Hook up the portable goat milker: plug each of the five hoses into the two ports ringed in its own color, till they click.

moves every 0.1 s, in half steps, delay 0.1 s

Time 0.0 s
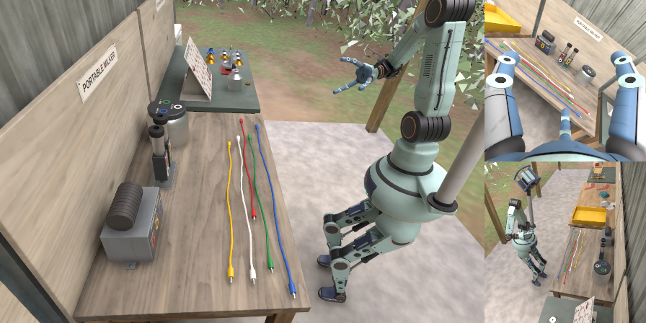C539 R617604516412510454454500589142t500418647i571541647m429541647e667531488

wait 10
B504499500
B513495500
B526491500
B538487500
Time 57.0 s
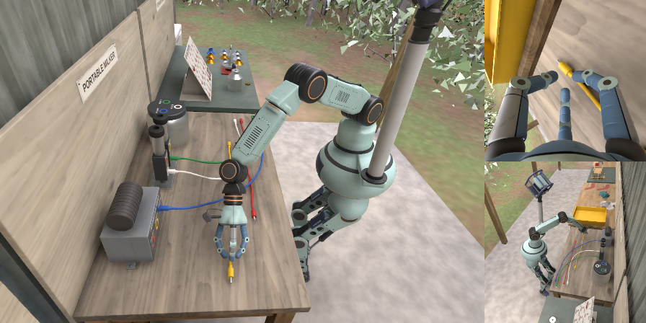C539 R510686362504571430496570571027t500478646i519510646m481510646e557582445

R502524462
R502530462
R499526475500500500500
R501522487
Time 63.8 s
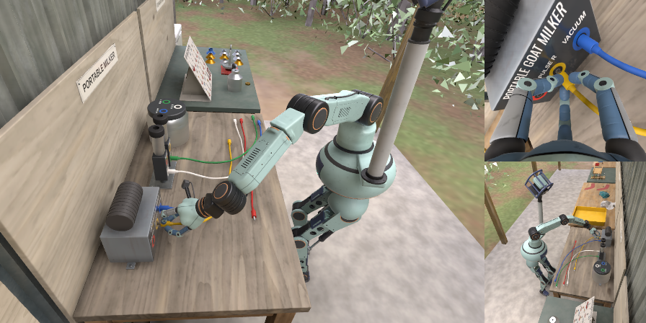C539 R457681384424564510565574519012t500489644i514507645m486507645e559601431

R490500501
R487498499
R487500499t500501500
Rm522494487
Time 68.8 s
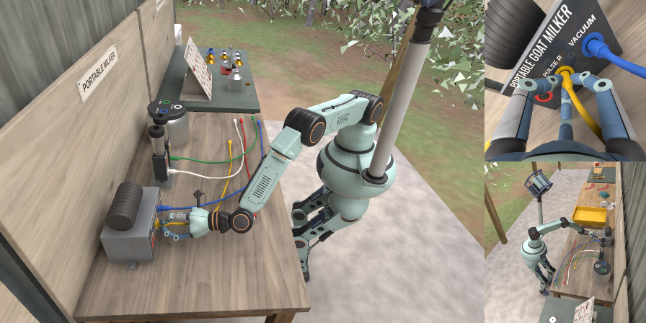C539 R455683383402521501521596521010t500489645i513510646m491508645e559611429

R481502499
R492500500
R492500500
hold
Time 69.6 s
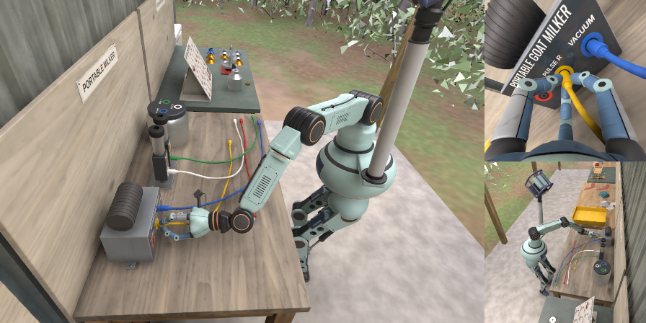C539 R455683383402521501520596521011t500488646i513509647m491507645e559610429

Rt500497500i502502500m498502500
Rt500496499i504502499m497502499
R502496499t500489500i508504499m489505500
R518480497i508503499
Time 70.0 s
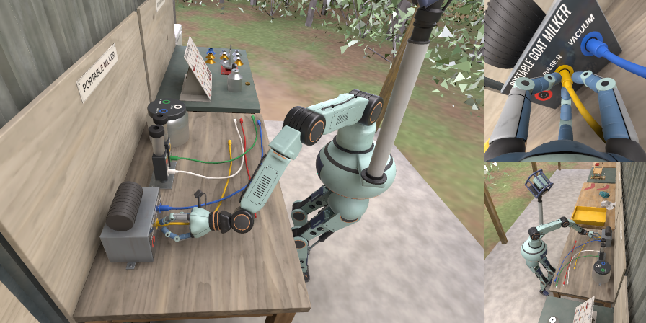C539 R455683383402521501521595521019t500483645i517511647m488509645e559610429

R534460495501500498500t500493501i505501500m492503501
R552442500509494489500i501500501
R565436511519486478500i499499500
R567440525528476467500
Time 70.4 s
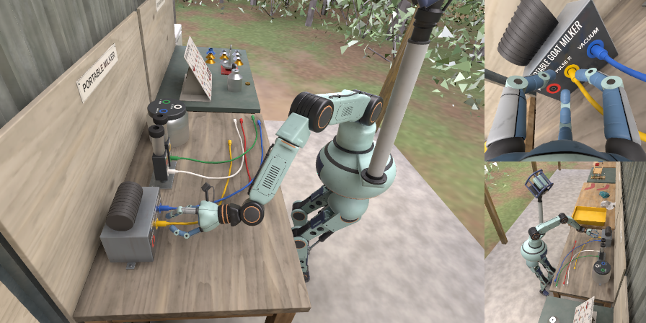C539 R464674383403526498525593527035t500475646i523513647m479513646e562598429

R563452534534470457500
R562462545533464455500
R566468550529460457500t500504500i497498500m503498500
R571474555526456460500t500503499i496498499m503498499
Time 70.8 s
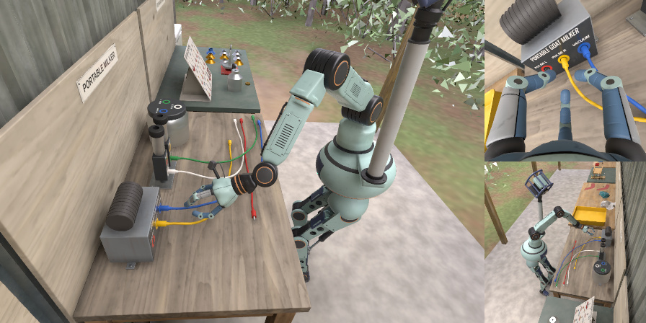C539 R479665391417554486539574555034t500475646i522513646m479513646e568569441

R572482559522452461500t500503500i497498500m503498500
R575490560517448464500t500503499i496498499m504498499
R572494557510448468500t500499501i501500501m499500501
R552496537504462478500t500503499i495497498m504497498
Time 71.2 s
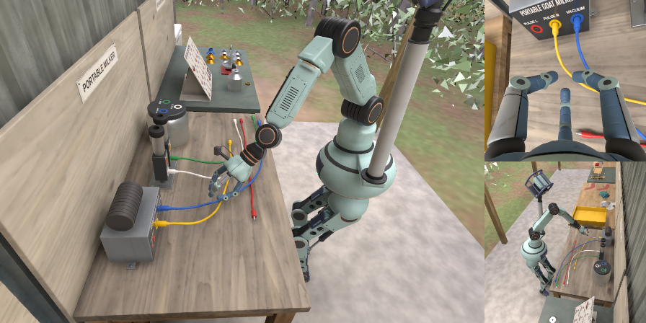C539 R493662402438574472533556576027t500478646i518511646m482511646e575551458

R531502522503480487500t500499500i501500500m499500500
R516508514502490491500t500500501i501500501m499500501
Rt500499501
R501502504i501501501m499501501
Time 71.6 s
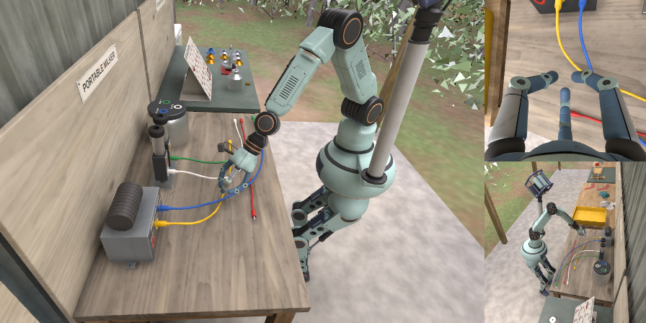C539 R502662407454581464523550583026t500478647i518510646m482510646e577547465

hold
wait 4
R501500502
R506504507501496498500
R517508518502490493500
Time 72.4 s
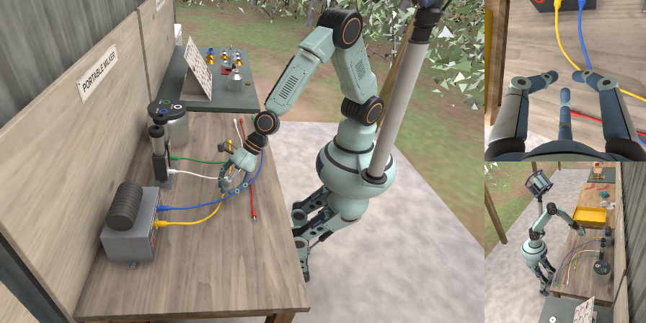C539 R502662408454581464523550583027t500478647i518511647m481511647e577547465

R526508526499484490500
R527506524497480490500
R521502517494482493500
R513500509495488495500
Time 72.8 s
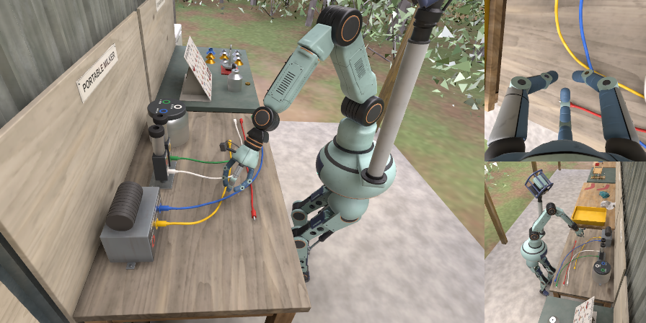C539 R507663412463584460517549586027t500478647i518511647m481511647e577546469

hold
hold
hold
R518506512499492496500
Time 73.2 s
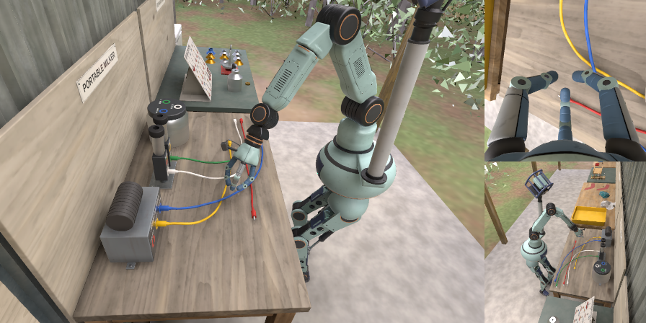C539 R508663413467583456514551585027t500478647i518511647m481511647e577545470

R534514526495480491500
R545522535488472487500
R551530540483470484500
R552540537479470483500
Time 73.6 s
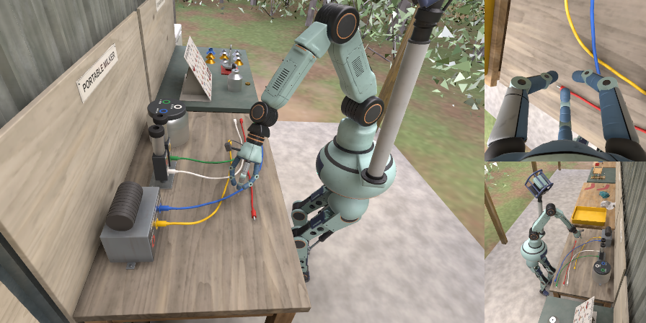C539 R515666418478583449506553584027t500478647i518511647m481511647e576545474

R548550530475470484500
R537560515477476486500
R525564499482484488500
R515556487490490493500
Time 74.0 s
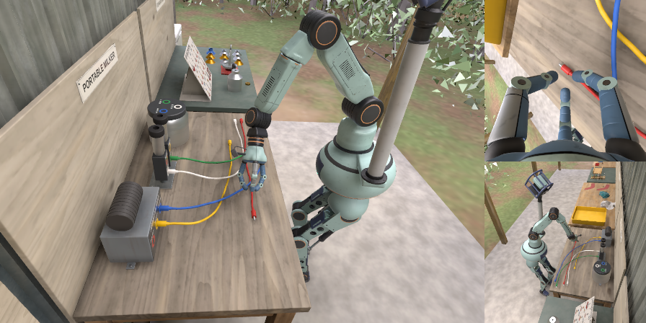C539 R526676424499575433496567574027t500478647i518511647m481511647e565553478

R506542484
R503524487
R500510494
R500504500
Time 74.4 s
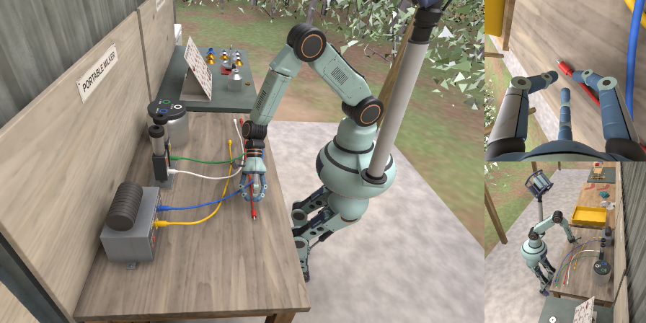C539 R528686421505571430495570571027t500478647i518511647m481511647e558562477

hold
hold
hold
R501506489
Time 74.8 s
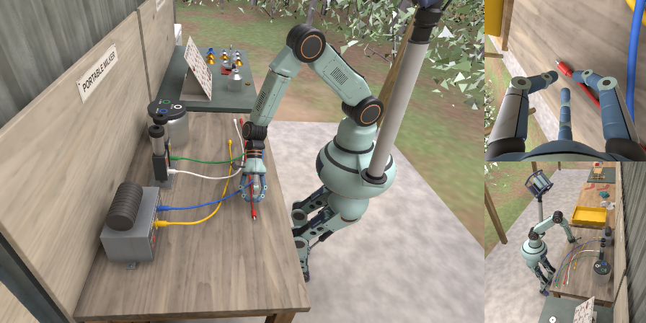C539 R528686421504571430495570571027t500478647i518511647m481511647e558562476

R502512479500498500500
R501516475
R501516475500498500500
R502520477
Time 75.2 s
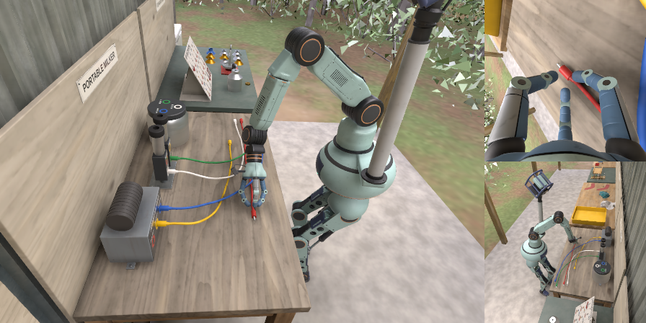C539 R528689416505571430494570571027t500478647i518511647m481511647e557564474

R501524481
R501522487
R500516494
R501510498
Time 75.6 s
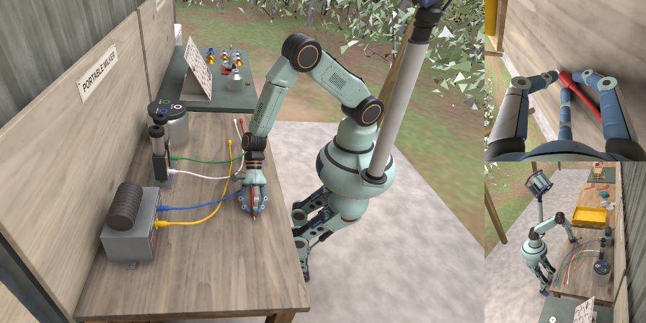C539 R528693413506571430494570571027t500478647i518510647m482511647e555568471

hold
hold
Ri500503501
Rt500505500i496500501m503500501
R500510500
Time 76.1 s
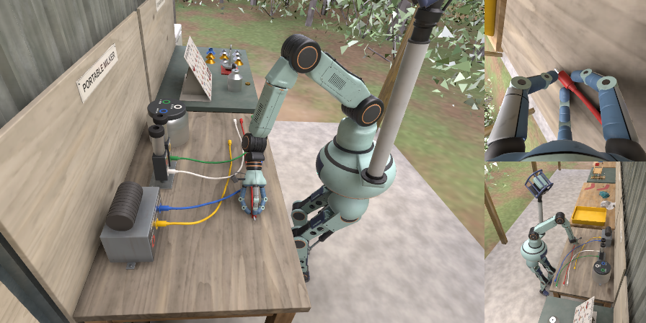C539 R529694413505571430494570571025t500479647i518509646m482509646e554569470

R500516500t500505500i495499501m504499501
Rt500503500i500503501m500503501
Rt500506498i495502499m505502499
R501498496t500510495i490500496m510500496
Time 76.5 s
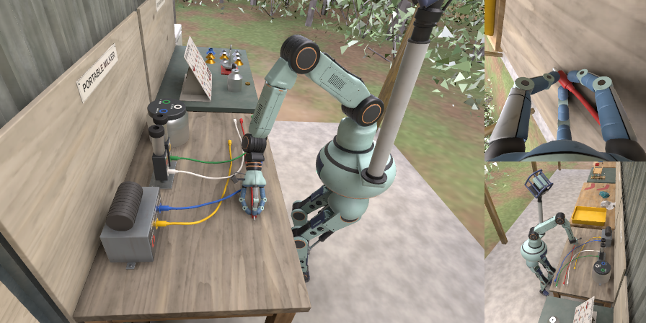C539 R528695413505571430494570571018t500481648i515504646m484504646e553570470

R501486496t500512494i488499495m511499495
R499472498t500509495i489497494m510497495
R500462500t500504498i487494493m512495494
R500472500i486493492m514494493
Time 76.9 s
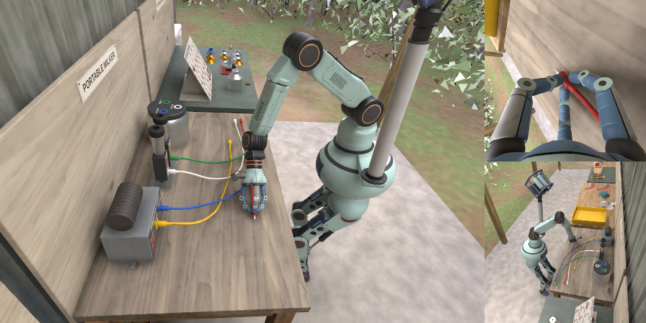C539 R528691413505571430494570571013t500489644i514507646m485507646e555567471

Rm515494492
Ri485494492
Rm514495493
R500496500t500505498i482493490m516494491
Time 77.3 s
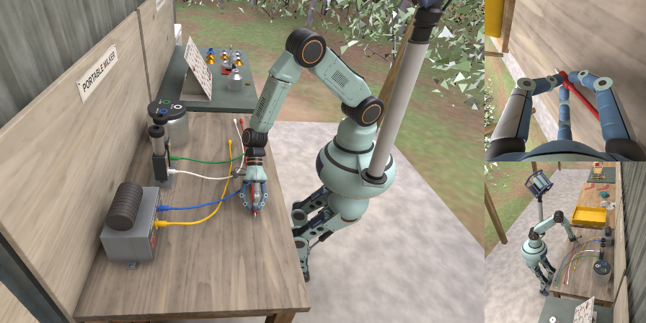C539 R528688413506571430494570571013t500488644i514506646m486506645e557564471

R495476495502502501500t500507497i480492488m519493489
R486456487505508505500
R467452470514522504500i480492488m520493489
R447460452520536505500
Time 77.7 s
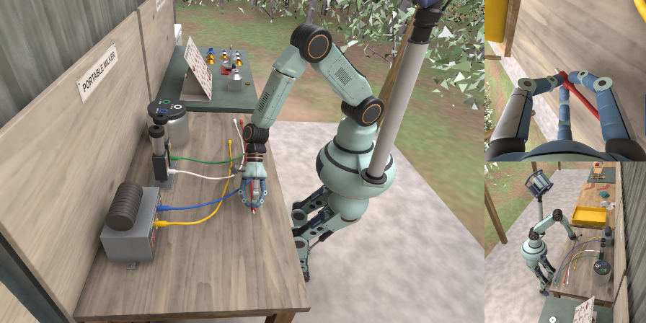C539 R526682411501574432496568574012t500489644i514506646m486506645e560560471

R434472442521544507500i479493488m520493488
R431482440517550508500
R432488442512554507500t500506497
R434492443510554506500
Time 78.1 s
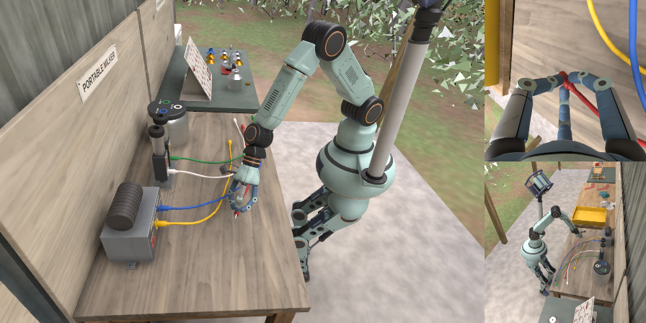C539 R513677400480581445516559579012t500489644i514506646m486506645e568556463

R434496443506554507500m521494488
R437498445502554508500
R437502447498556509500t500505498i478493487
R437502447495556512500
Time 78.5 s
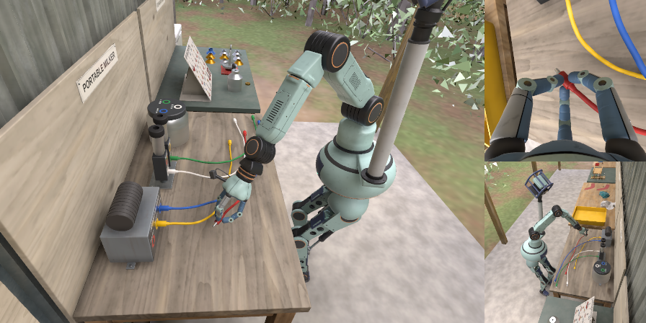C539 R498676387455581463548557567012t500489644i514506646m486506645e569560452

R439504446491554513500i478494487
R442508450489552513500
R444510455487552514500m521494488
R443512460485552514500t500504498
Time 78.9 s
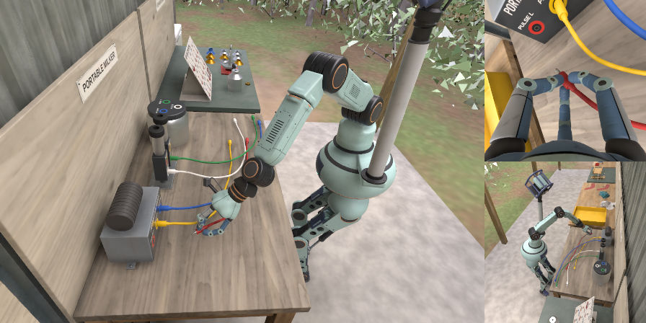C539 R486677378439576477563564544012t500489644i514506646m486507645e568571440

R440514465484548517500i478495488
R438516470482542517500
R439518482487528514500
R448516492494512508500
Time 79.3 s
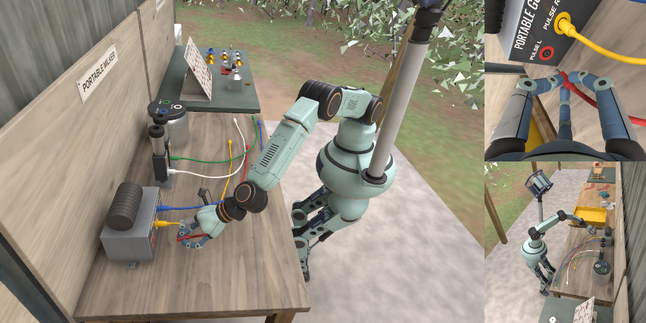C539 R471679369425566493565575509012t500489644i514506646m487507645e566588429

R466510497497504503500t500503499
R485506500i477496488
Ri477496487
hold
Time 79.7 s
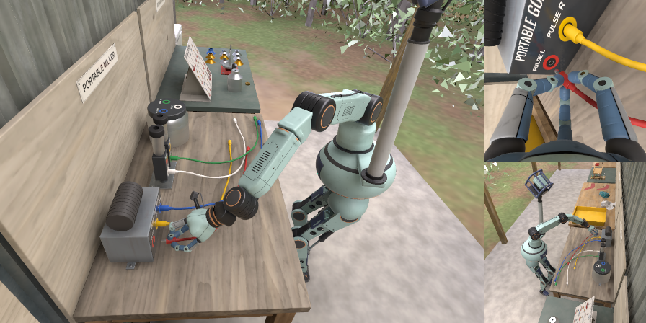C539 R465681369423564495564577505012t500489644i514506646m487507645e563597428

Rm521493487
hold
R499500498500502500500t500502499i476497487m521494488
R495498497500512500500m520494488
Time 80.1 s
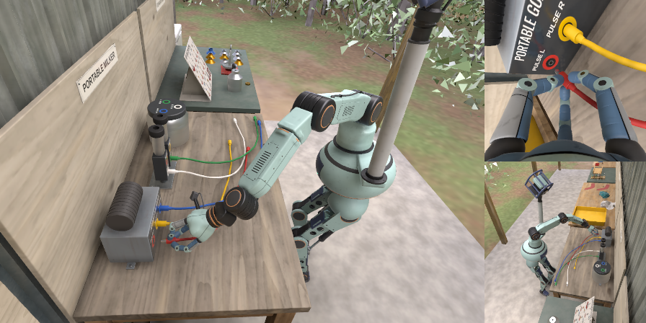C539 R465681369423564495564577505012t500489644i514506646m487507645e563597428

R493500498501520498500
R495500497501516496500
R496500499i476497486
R496500501500502500500
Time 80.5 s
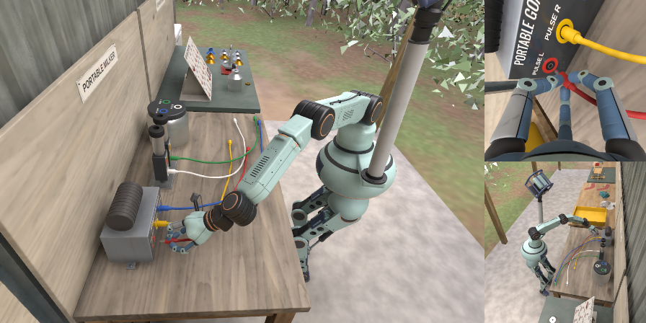C539 R464681369424565503565576499012t500489644i514506646m487507645e564603426

hold
hold
hold
R490498501500504500500
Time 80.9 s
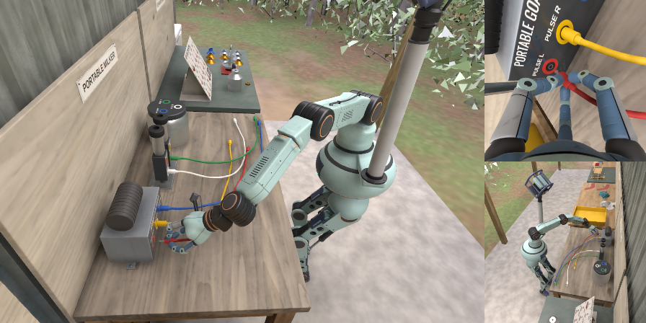C539 R464681369424565503565576499012t500489644i515506646m487507645e563603425

R482498501501506498500
R482500501
R485502500
R489502499
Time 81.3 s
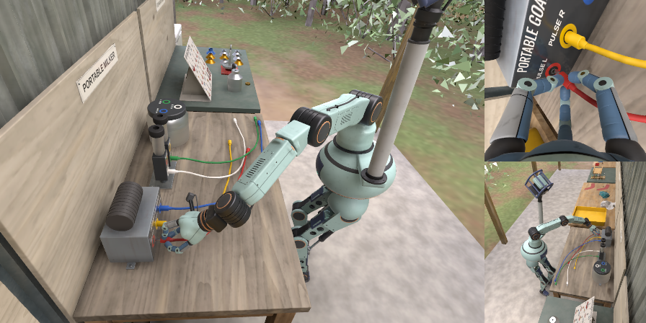C539 R460681369425566505566575498012t500489644i514506646m487507645e563608425

R491504496
R491502496
R489500499
hold
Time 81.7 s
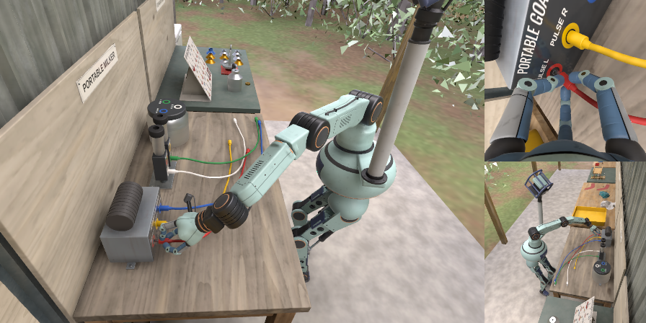C539 R459681368425566505566575498012t500490644i515507645m487508645e562613425

hold
hold
hold
hold
R495500504m520492488
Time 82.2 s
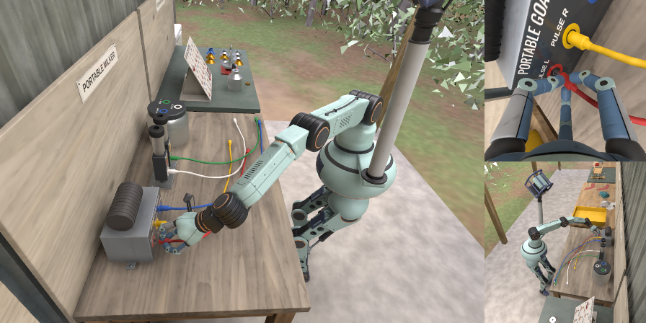C539 R459681368425566505566575498012t500491643i515508645m487509645e562613425

R498500507
R497502505
R496504501
R498504499
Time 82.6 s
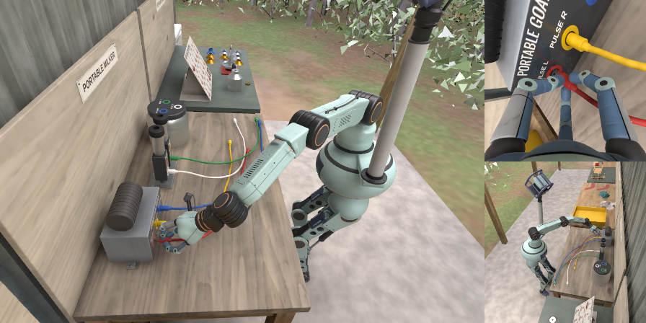C539 R459681369425566505566575498012t500490644i515507645m487509644e562611425

R497502497
R496502495
R496500495
Rm521493488
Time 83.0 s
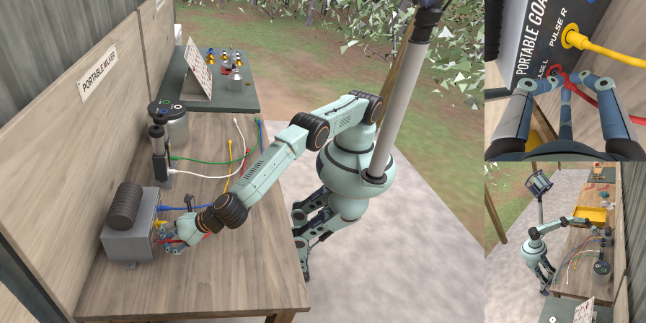C539 R459682368425566505566575498012t500490644i515508645m487509644e562613425

R495496497
hold
R496496499
R496496501
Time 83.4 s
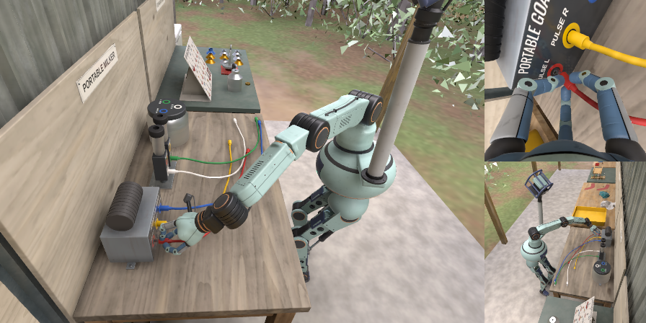C539 R459681368425566506566575498012t500490644i515508645m487509644e562613425

R497496503
R495498504
R495500504
R494502502
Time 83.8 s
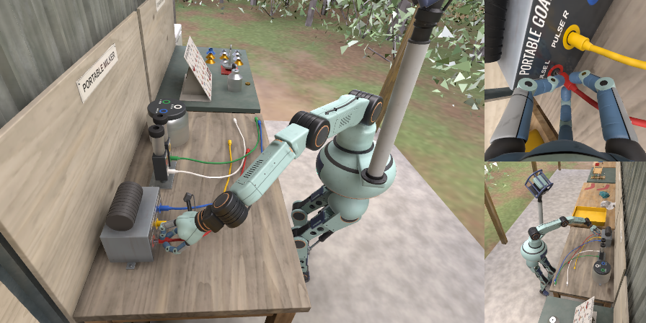C539 R459681369425566505566575498012t500490644i515508645m487509644e562612425

R491502498m521492488
hold
Ri475495487
hold
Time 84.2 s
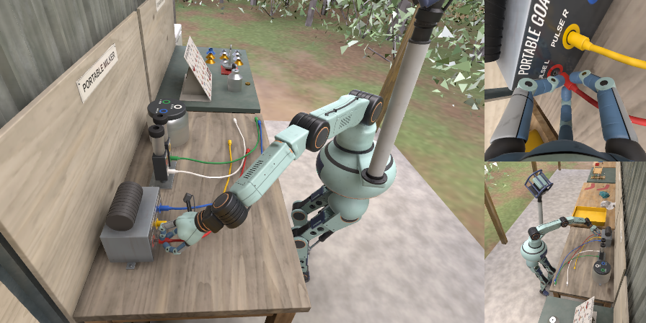C539 R459681368425566505566575498012t500491643i515508645m488510644e562613425

hold
R498500501
R506500500
R513500501
R519500501
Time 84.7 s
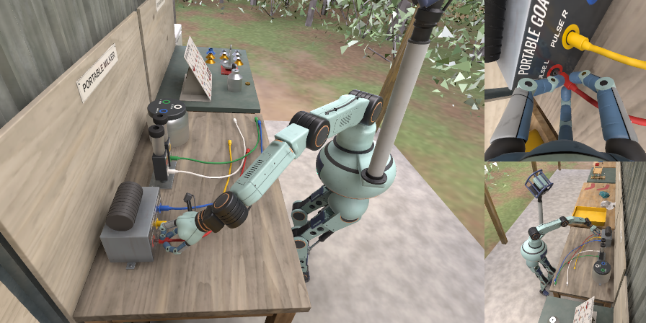C539 R459681369425566505566575498012t500490644i515507645m487509645e562611425

R519498501
R517500501
R511500501
R506500500
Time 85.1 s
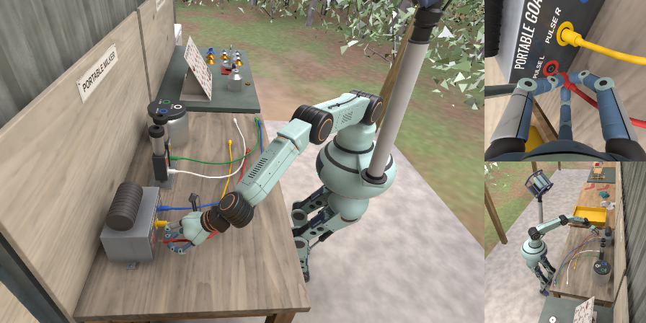C539 R463681369425566505566575498012t500490644i514507645m487508645e563606425

hold
hold
hold
hold
R489496499501500498500
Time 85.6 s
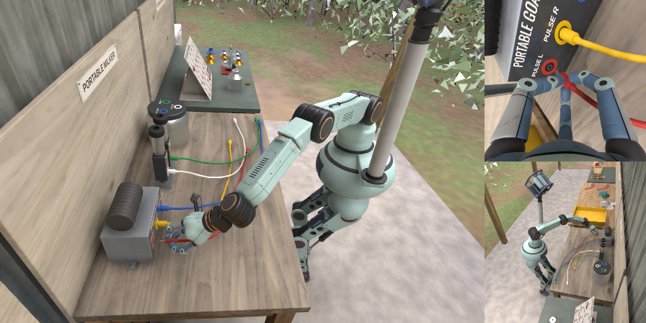C539 R464681369425566505566575498012t500490644i514507645m487508645e564605425

R479494498501498496500
R479498498
R483498499
R489502497
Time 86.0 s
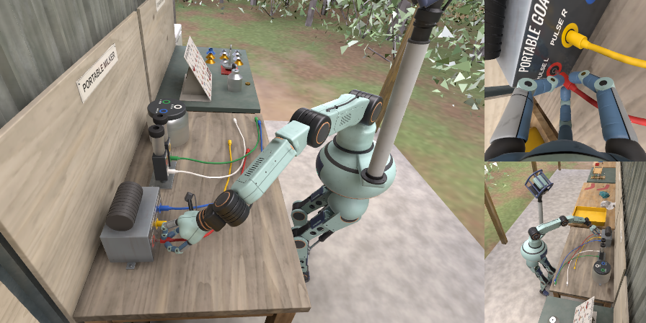C539 R460680368426567505567574499012t500490644i514507646m487508645e563609425

R491504496
R493504498
R494500500
R494500500
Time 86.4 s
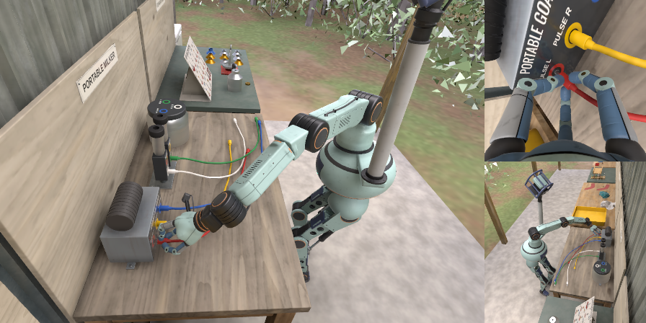C539 R458681368426567505567574499012t500490644i514507646m487508645e562614425

hold
hold
hold
R492500502
R488500501
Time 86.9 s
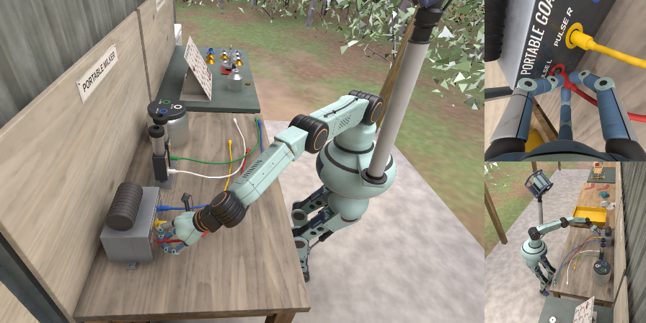C539 R458681368426567505567574499012t500490644i515507646m487509644e562615425

R485500500
R485500500
R488502501
hold
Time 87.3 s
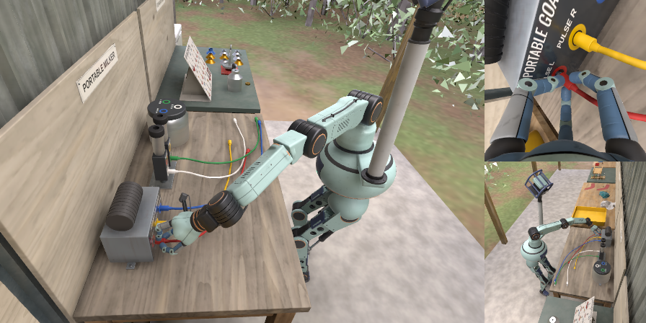C539 R456681368426567505567574499012t500491643i515508646m487509644e562619425

Rm521491488
Rt501500500
R494502502501498502500i481496490m516493491
R497502503499498513500i493499497m506498497
R499502504498496523500t500499500i501500500m499501500
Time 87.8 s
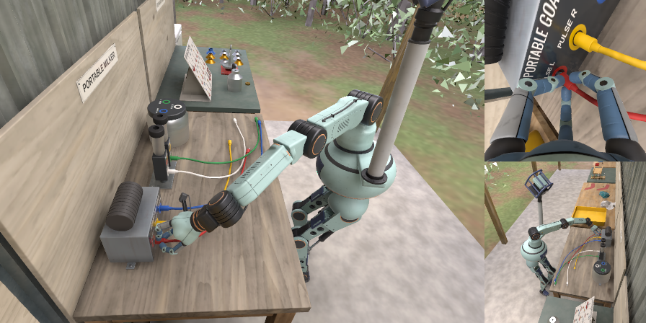C539 R456681368426567505567574499012t500491643i515508646m487509644e562619425

R501502504500494529500t500497500i502501500m497501500
R502502501500494529500t500495500i503502500m496502500
R504504499498494530500i503502500
R504504499498494530500i502501500
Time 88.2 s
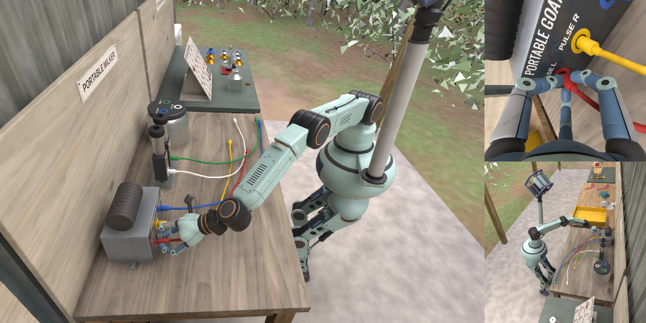C539 R456681368415552502552585501018t500488643i517509646m484511645e562610425

R504506501500494529500t500496501i501501500m500500501
R504506501500494529500t500494502m499499501
R506510500500492529500t500493502i501501500m498499501
R506514500500494529500t500495502i501501501
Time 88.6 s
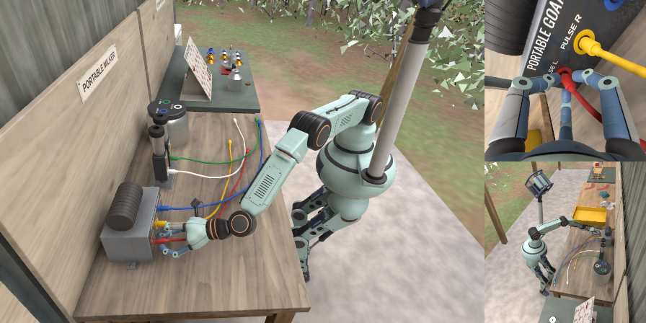C539 R457681368405532497532595501024t500483644i519510646m482512645e563612424

R504512501498496523500m498500501
R504510501498496515500t500498501
R502502499500498508500
R502502499
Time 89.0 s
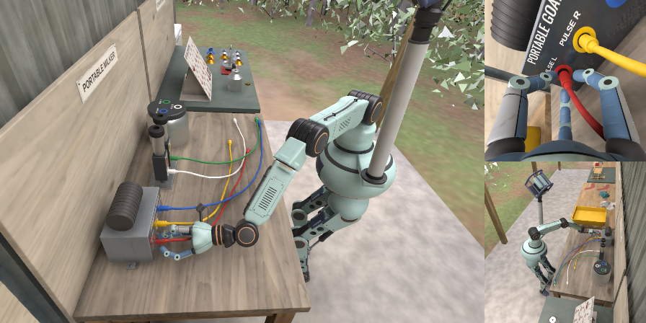C539 R458683368402516493516599501029t500478646i520511647m480511646e563618424

hold
hold
R498502501
Rt500504500i495498500m504498500
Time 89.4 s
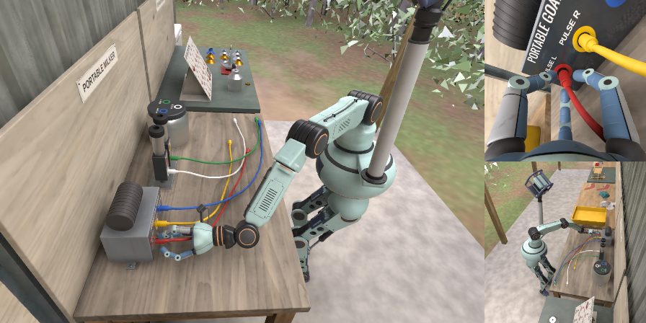C539 R458683368401515493515599502030t500477646i520511647m480511646e563619424

R498502501
Rt500504500i495497500m504498500
Rt500504500i495497499m504497500
Rt500504500i495497499m504497500
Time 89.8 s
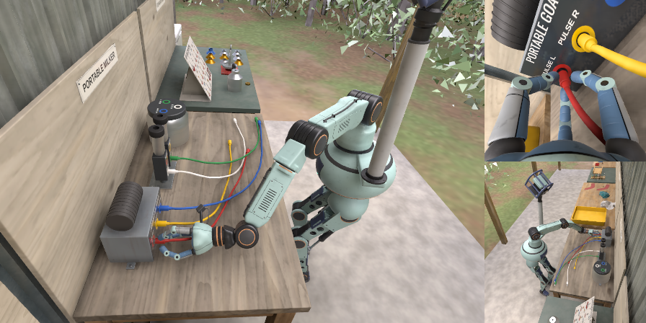C539 R458684368401515493515599502022t500481646i516509647m483510647e563619424

Rt500505500i495497500m504497500
Rt500499500i499500500m505498500
Rm505498500
Rt500507497i491494495m507496496
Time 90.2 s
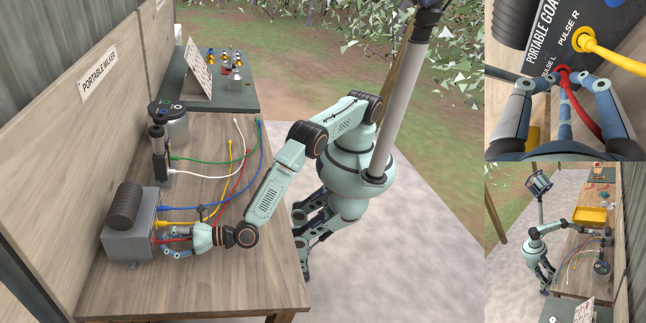C539 R458684368401515493515599502016t500482647i514508648m488507647e563619424

Rt500520490i476486484m521488485
Rt500527485i468482475m529484476
Ri469482476m528484477
Rt500524486
Rm527484478
Rt500525485i468481474m529483476
